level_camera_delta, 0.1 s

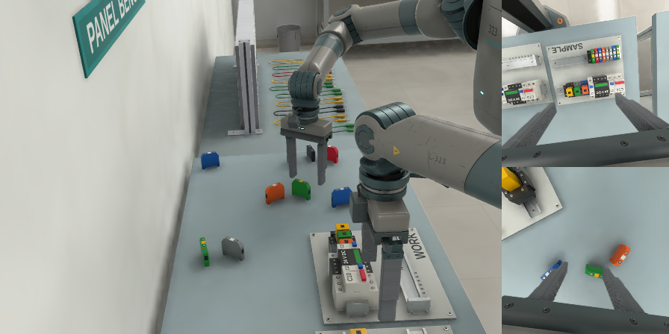R 106 749 1332, 0 100 0, -83 1 56, 76. L 163 587 694, 0 100 0, 0 0 -100, 128. Base. Camera 834, -3 47 88, 100 6 0

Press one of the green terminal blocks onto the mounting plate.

R490505537501512501500 L500500500 B500500500
